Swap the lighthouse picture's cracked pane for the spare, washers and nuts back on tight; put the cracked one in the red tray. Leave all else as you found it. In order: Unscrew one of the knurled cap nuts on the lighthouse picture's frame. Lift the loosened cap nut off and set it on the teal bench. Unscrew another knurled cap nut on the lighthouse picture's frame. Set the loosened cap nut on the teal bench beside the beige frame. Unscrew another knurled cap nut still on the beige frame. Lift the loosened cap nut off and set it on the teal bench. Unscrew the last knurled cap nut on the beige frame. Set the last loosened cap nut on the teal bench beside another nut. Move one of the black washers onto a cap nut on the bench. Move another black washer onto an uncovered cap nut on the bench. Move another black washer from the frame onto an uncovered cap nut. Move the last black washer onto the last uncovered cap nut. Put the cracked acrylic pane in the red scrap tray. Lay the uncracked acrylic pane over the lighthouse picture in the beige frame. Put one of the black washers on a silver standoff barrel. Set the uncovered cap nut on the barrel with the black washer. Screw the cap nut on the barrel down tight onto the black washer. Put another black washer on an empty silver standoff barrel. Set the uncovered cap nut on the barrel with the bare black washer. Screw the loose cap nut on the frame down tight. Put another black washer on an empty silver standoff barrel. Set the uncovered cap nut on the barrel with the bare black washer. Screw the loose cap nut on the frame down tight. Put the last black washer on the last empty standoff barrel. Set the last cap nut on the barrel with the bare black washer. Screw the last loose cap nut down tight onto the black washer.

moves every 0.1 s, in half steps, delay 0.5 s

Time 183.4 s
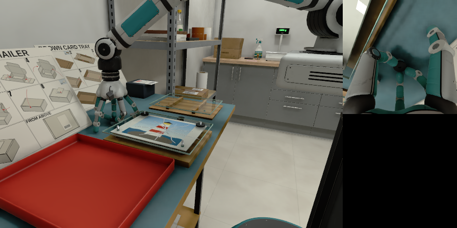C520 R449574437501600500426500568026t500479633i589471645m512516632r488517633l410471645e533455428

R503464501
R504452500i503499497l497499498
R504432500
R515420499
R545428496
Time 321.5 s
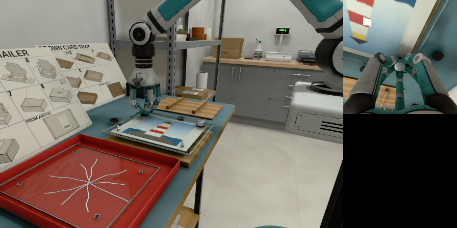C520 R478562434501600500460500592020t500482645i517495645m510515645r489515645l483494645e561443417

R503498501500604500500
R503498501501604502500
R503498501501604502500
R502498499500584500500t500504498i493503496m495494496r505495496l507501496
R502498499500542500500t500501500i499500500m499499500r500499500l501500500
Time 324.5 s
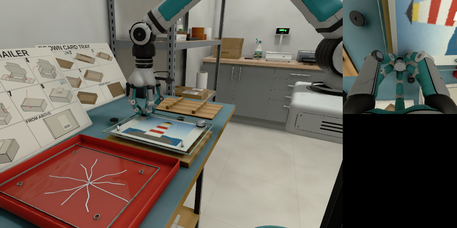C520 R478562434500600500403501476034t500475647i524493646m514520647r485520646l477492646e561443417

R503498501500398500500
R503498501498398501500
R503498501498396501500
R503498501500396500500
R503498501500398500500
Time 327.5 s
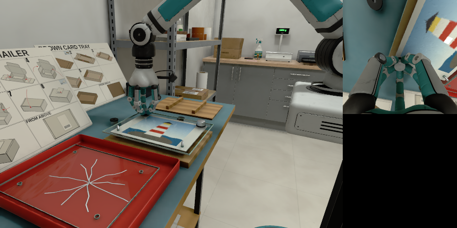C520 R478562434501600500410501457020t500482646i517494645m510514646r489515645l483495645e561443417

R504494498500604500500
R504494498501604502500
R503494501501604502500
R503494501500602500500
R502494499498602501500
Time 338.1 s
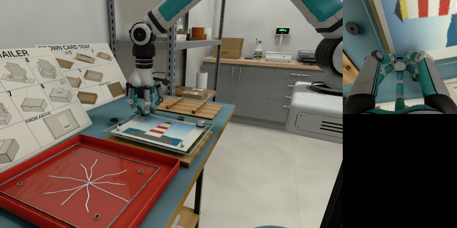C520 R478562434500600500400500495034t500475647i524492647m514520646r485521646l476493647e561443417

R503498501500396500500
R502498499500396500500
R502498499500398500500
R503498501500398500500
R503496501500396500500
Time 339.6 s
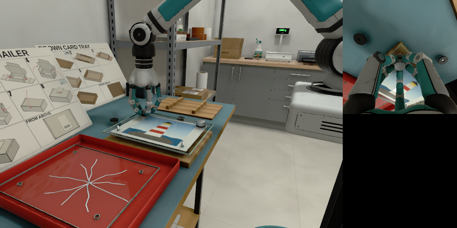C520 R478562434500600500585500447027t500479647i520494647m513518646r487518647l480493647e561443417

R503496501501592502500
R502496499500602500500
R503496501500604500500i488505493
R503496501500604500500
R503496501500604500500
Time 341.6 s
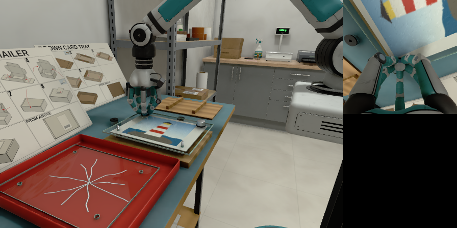C520 R478563434500600500407500537021t500482645i517495646m511515645r489515645l483494646e561443417

R502496499500604500500
R503496501500604500500
R503494501500604500500
R503496501500604500500
R503496501500604500500
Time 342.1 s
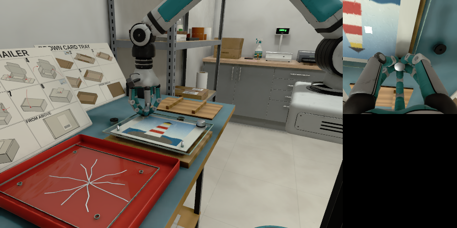C520 R478563434500600500479500598021t500482646i517495646m510515645r489515645l483494646e561443417

R502496499501604502500
R502496499501600502500t500508496i490504494m495491495r505490494l511503494
R502494499500568500500t500503499i496502498m498496498r502496498l505501498
Rt500499500i500499500m500501500r499500500l499500500
R503496501
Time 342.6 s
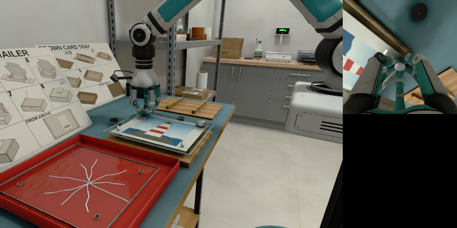C520 R478563434500600500570500572021t500482646i516495646m510515645r489515645l483494646e561443417

R503496501500494500500t500499500i500500499m500500499r499500500
R503496501500462500500i501500499m500500499r499500499l500499499
R502498499500422500500t500498500i502500500m501501500r499502500l498499500
R502498499500402500500t500497500i503499500m502502500r498503500l497499500
R504498500500398500500m502502500
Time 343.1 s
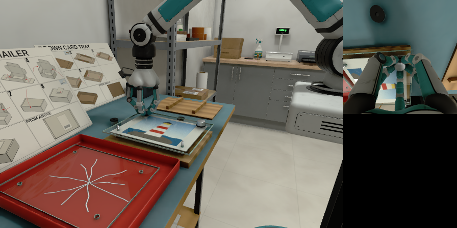C520 R478563434500600500599500510023t500481646i518494646m511516645r489516646l482494646e561443417

R504498500500396500500r499501500
R503498501498396501500t500499500i502499500l498500500
R503498501498398501500t500498500i502499500m501501501r499501500l498500500
R504498503500398500500m501501501
R503498501500396500500i502499501r499501501l498500501
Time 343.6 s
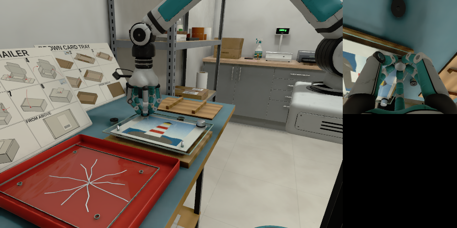C520 R478562434500600500583500556028t500478646i520494646m512518645r487518646l480493646e561443417

R503498501500396500500
R503498501500398500500
R503498501500398500500
R503498501500396500500
R503498501500396500500m501501501
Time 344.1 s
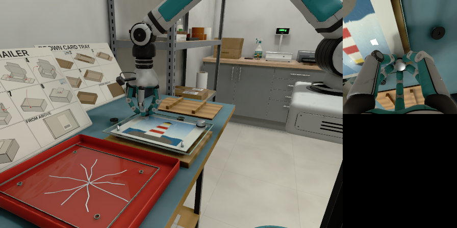C520 R478563434500600500500500600033t500476646i523493646m514520646r486519646l477493646e561443417

R503498501500398500500
R503498501500398500500
R503498501500396500500
R503496501500396500500
R503496501500398500500
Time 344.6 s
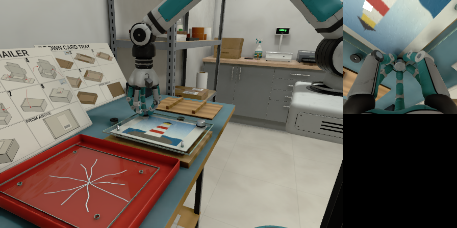C520 R478563434500600500417500555034t500475646i524492647m514520646r485520647l476493647e561443417

R503498501500398500500
R503498501500396500500t500499501
R503498501500396500500
R503498501500398500500
R503498501500398500500
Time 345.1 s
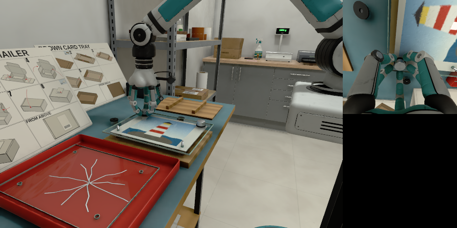C520 R478563434500600500408500462035t500475646i524492647m515521647r485520647l476493647e561443417

R502498499500396500500
R502498499500396500500
R503498501500398500500
R503498501498398501500
R503498501498410501500t500503500i498501500m498497500r502498500l503501500
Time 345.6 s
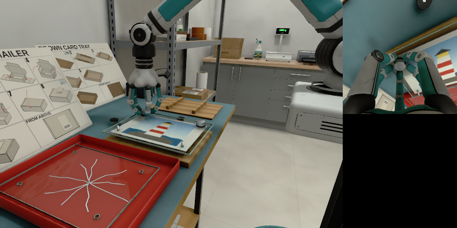C520 R478563434500600500480500402035t500474647i524492647m515521647r485520647l476493647e561443417

R503498501500450500500t500506500i495502500m497495500r503496500l505501500
Rt500506500m496495500r503496500l506501500
Rt500506500i495502500m496495500r504496500l506502500
Rt500506500i495502500m496495500r504496500l506502500
Rt500501499i495502499m499499499r504495499l506502499
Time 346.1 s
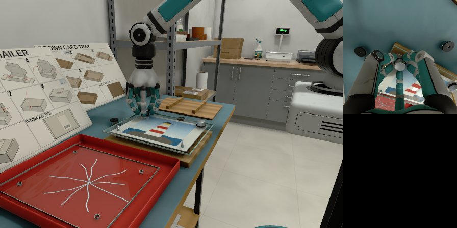C520 R478563434500600500570500429035t500474647i524492647m515521647r485520647l476493647e561443417

Rt500503499i498501499m497497498r501498499l503501499
R503498501501512502500t500507496i493502496m494491495r505493495l508503495
R503498501501552502500t500512494i487504493m490487492r508489492l513505492
R503498501500588500500t500513493i484505491m489485490r510486490l517505490
R502496504500602500500r509486491l516505491
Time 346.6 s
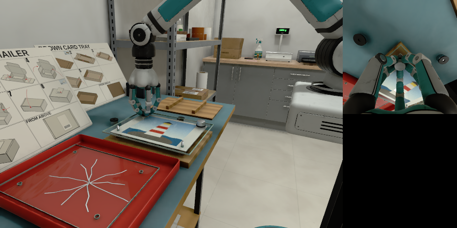C520 R478563434500600500584500446023t500481648i519494647m512516648r489516647l482494648e561443417

R504496503500604500500i486506491
R504496503500606500500r508486492l515504491
R504496503500606500500
R503496501501604502500
R504496500501604502500
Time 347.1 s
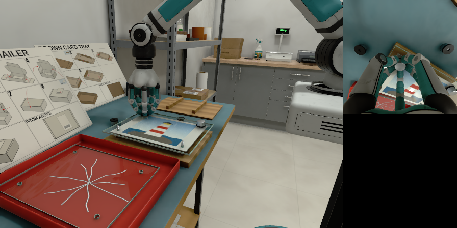C520 R478563434500600500559500419020t500482647i517494647m511515647r490515646l484495647e561443417

R504496500500604500500
R504496500500604500500
R504496500500606500500
R504496500500606500500
R504496500500604500500
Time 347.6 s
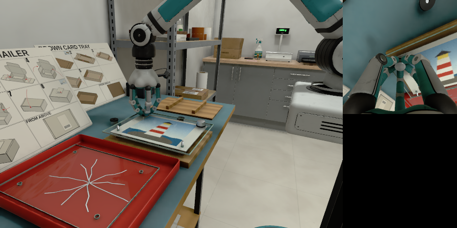C520 R478563434500600500465500406020t500482647i517495646m511515647r490515647l484495647e561443417

R504496498500604500500
R504496498498604501500i486505492m491484490r508485491
R504496498498604501500
R502496499500606500500
R502496499500606500500
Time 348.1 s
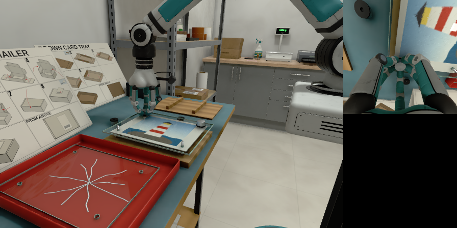C520 R478563434500600500402500478020t500482647i517495646m510515647r490515647l484495647e561443417

R502496499500604500500
R502496499500584500500
R502496499500544500500i487508492m489486491r505484491l516502492
hold
Ri488510492m487488491r504482491l517500491
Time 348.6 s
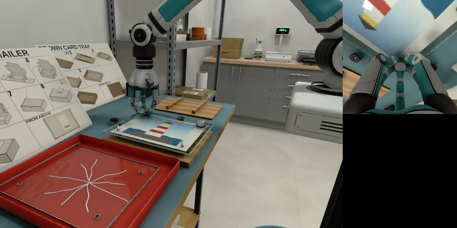C520 R478563434500600500428500570020t500482647i517494646m511515647r490515647l484495647e561443417

hold
R502496499498518501500
R502496499498554501500i488510492r503482491l517499491
R502496499500564500500
R502496499500538500500
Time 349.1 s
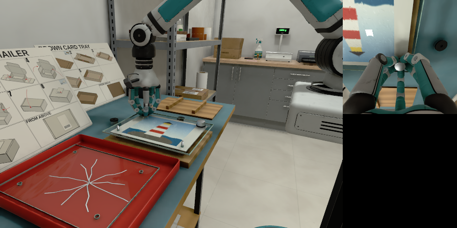C520 R478563434501600500479500598020t500482647i516493646m513513647r492516647l483497647e561443417

Ri488511492m487489491l517499491
hold
Rm487489491r503481490l518498491
R502496499501516502500
R502496499501554502500
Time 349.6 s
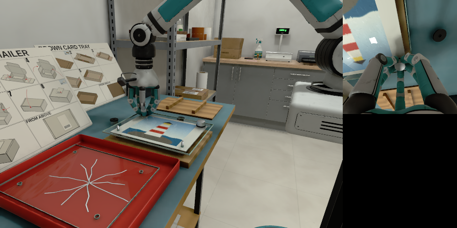C520 R478563434501600500509500600020t500482647i516493646m512513647r491516647l483496647e561443417

R502496499498564501500i489512492m487489491r502481490
R502496499498538501500
hold
Rm486489491l518497490
hold
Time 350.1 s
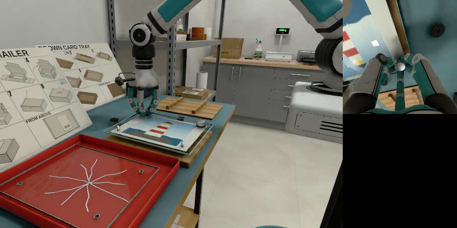C520 R478563434500600500519500598020t500482647i516494646m511514647r491516647l483496647e561443417

Rt500507497i493506496m492494495r503490495l510499495
R502496499500500500500t500501500i499501500m499499500r500499500l501500500
Rt500499500i501500500m501500500r499500500l499500500
Rm500501500r499500500
Rt500499499i501500499l500499499
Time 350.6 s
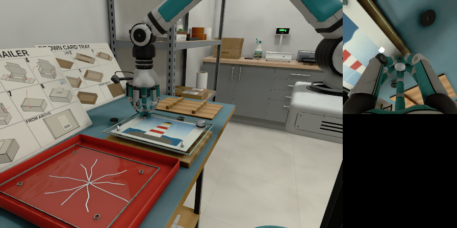C520 R478563434500600500546500589020t500482647i516494646m511514647r490516647l483496647e561443417

Rt500499499i501500499m500501499r499500499l500499499
Rt500496500i505499500m502503499r497502499l496498500
Rt500492500i508498500m504507499r493505499l491496500
R503492501500496500500t500492500i508498500m504507499r493506499
R503484501500492500500t500495500i505499500m502505500r496503500l495498500
R503474501500478500500
R503464501500458500500
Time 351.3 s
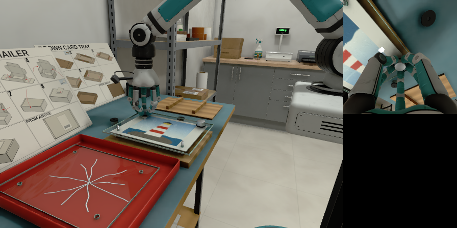C520 R478563433500600500546500589025t500481646i518493646m513516648r490518647l481495647e561443417

R481464502500446500500
R445474506500442500500
R414486510500442500500
R398494513498442501500
R406504512498442501500
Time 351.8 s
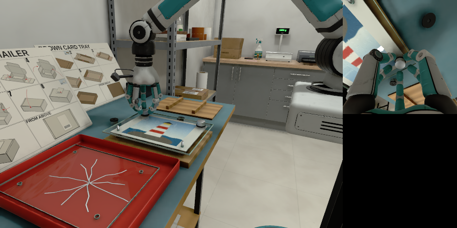C520 R478560433500600500539500592041t500472647i526491646m516523646r483523646l473492647e562442417

R426518508501442502500
R454518506501454502500
R482508504501478502500
hold
hold
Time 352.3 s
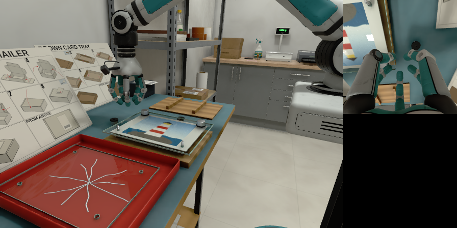C520 R461554435501600500486500599041t500472647i526491646m516523647r483523646l473492647e553452418

hold
hold
R502522499
R504546498
R504556498
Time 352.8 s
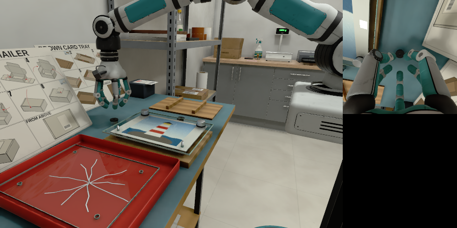C520 R449558437501600500455500589041t500472647i526491646m516523647r483523646l473492647e545464419

R504550498
R504536500
R503524501t500502500i499501500m499499500r501499500l502500500
R503510501498498501500t500505500i496502500m497496500r503496500l505501500
R503502501t500505500i493503500m495493500r505494500
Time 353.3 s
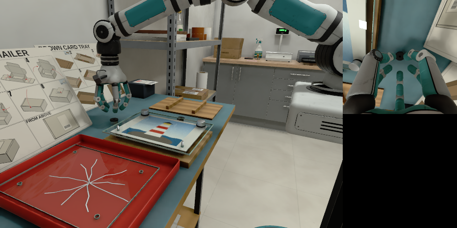C520 R449563437500600500456500590041t500472647i526491646m516523647r483523646l473492647e544466419

R503498501500498500500t500505500i496501500m497496500r503496500l505502500
Rt500505500i496501500m497495500r503496500l505502500
Rt500505500i496501500r503496500l505502500
Rt500502499i496501499m497496498r502497499l504501498
Rt500505497i492502496m494492495r505493496l508503495
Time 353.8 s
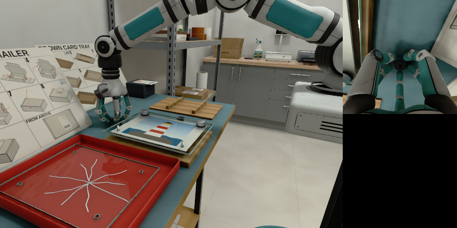C520 R449572436500600500455500589037t500474647i525492646m516522647r484522646l475492647e542470419

Rt500507495i489503493m492489492r507490493l512504492
Ri490503494m493491494r506491494
R503494501r506492495l511503494
R503486501500494500500r506493495
R503476501500482500500
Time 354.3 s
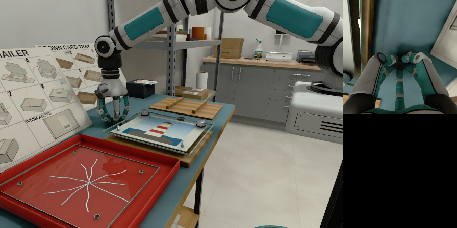C520 R449572436500600500454500589026t500480647i520494647m512517647r488517647l480494648e542470419

R503466501500460500500
R504454498500442500500
R504432498500432500500
R508420485500426500500
R519434451498420501500
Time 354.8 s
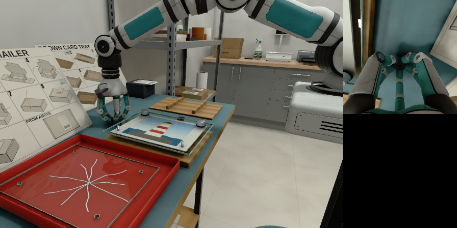C520 R449571436501600500453500588023t500480646i519494645m512515646r488515646l480494646e542470419

R531460417500418500500i490502495m492493495l511502495
R539480395500422500500
R542492387500426500500
R541498385499428498500
R537498401499438498500
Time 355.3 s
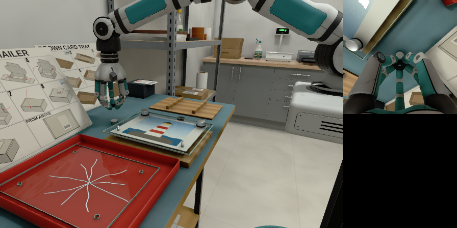C520 R450557435500600500414500551023t500480646i519494645m512515646r488515645l480494646e545463418

R523498445500466500500
R508498485
hold
R503498501497500499500
R503498501i490501495m493492495r507494495
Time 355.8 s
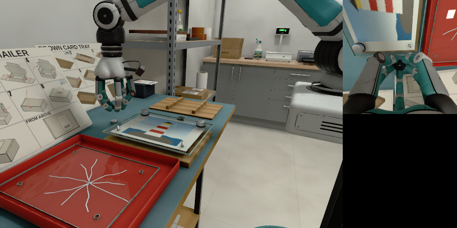C520 R459552407500600500402500480023t500480646i519494645m511516646r488515645l480493646e553450406

hold
R503504501
R504528500
R504546500
R503542501
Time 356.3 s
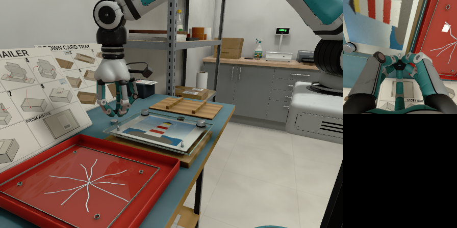C520 R461552400500600500406500465023t500480646i519494645m511516646r488515645l480493646e555448403

R503526501501500502500
R503514501
R504506500
R503504501
R502504499
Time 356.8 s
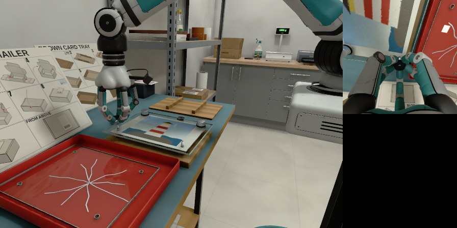C520 R462558400501600500406501465023t500480646i519493645m511515646r489516645l480493646e553450403

hold
hold
R503496501
R503492501
R501492502
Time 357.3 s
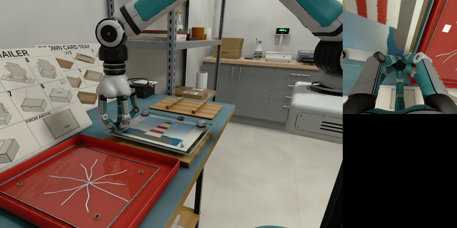C520 R462562400500600500406500465023t500480646i519493645m511515646r489516645l480493646e552452403

R501494502
R501500502
R503504501i489501495r506494497
R503504501
R503502501
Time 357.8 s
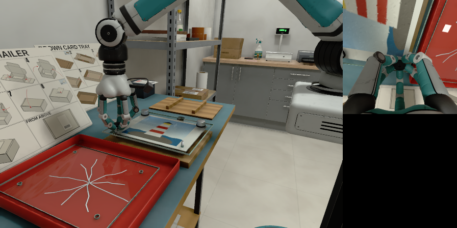C520 R462562400500600500406500465023t500480646i519493645m511515646r489515645l480493646e552452403

R503500501t500505498i493500497m495496497r504496498l507501497
hold
Rr504496497
hold
Rt500504499i495500498m496496498r503497498l506501498
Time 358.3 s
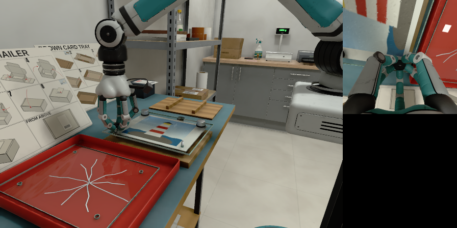C520 R461563400500600500406500465023t500480646i519493645m511515646r488516646l480493646e552452403

R503500501t500501499i498500499m499499499r501499499l502500499
R503500501500502500500t500500499i501500500m500501500r500500501l499500500
R503500501t500499500m500501500r500501501
Rt500499500m500501500r500501500l499500500
Rt500499500i501499500m501501500r499501499
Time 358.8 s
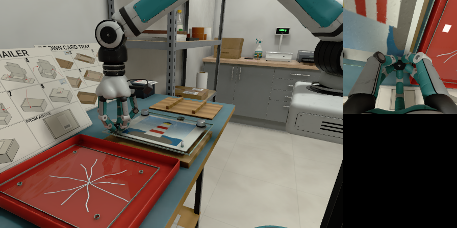C520 R461563400500600500406500465024t500480646i519493646m512516646r488516646l480493646e552452403

Rt500497500i503499500m502503500r498503500l497499500
Rt500495500i505498500m503505500r497505500l495498500
R503494501m503504500
R503486501500496500500m502503500r498503500l497499500
R503478501500486500500i502500501l499500500
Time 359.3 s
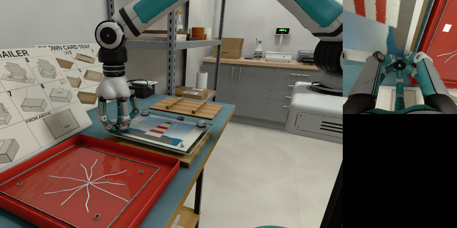C520 R461563400500600500406500466027t500478646i521493646m513517646r487517647l478493647e551452403

R502468499500470500500t500499500
R499462512500456500500
R488466545500448500500
R476476580500446500500
R469488601500448500500
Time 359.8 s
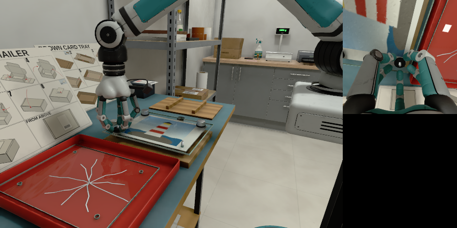C520 R461562400500600500406500465038t500473646i525491646m516522646r484522646l474491647e552452403

R466496609500448500500
R467502611500446500500
R470510601501444502500
R482530564501444502500
R494540529501450502500
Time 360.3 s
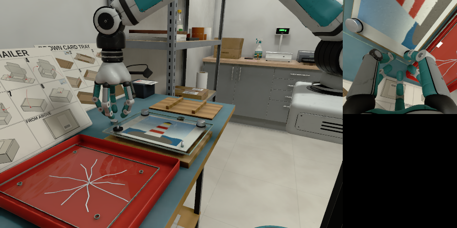C520 R458554409500600500428500431039t500472646i527491647m516522646r484522646l474491647e552452407

R500524509501472502500
hold
R503498501
hold
R502506499
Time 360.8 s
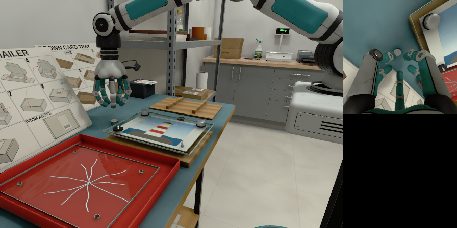C520 R449558435500600500472500404039t500472646i527491647m516522646r484522646l474491647e545463418

R502524499500500500500
R504542500t500502500i498501500m499498500r501498500l502501500
R504548500t500501500i497501499m499498499r501498499l503501499
R503540501t500499500i499500500m500500501r500500501l501500500
R503530501t500499500i499500500m500501500r500501500
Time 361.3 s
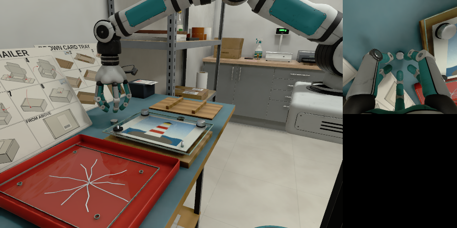C520 R449561437500600500484500401039t500472646i527491647m516522646r484522646l474491647e544465419

R503518501t500503499i495502498m497497498r503497498l504502498
Rt500501500i498501500m499498500r501498500l501501500
R504500500500502500500t500504501i496501501m498497501r502497501l504501501
Rt500503501i497501501m499498501r501498501
R502498499t500504500i496501500m497496500r503496500l504501500
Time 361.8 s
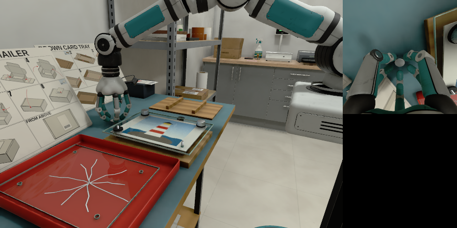C520 R449572436500600500484500401037t500473646i525492646m515521646r485521646l475492646e542469419

Rt500505500i496501500m497496500r503496500l505502500
Rt500502499i498501499m499499499r501499499l503501499
Rt500504498i493502497m497495497r503495497l507503497
Rt500506496i489504494m494492494r506492494l511504494
R503496501t500507496i488504493m493491494r507491494l512504493
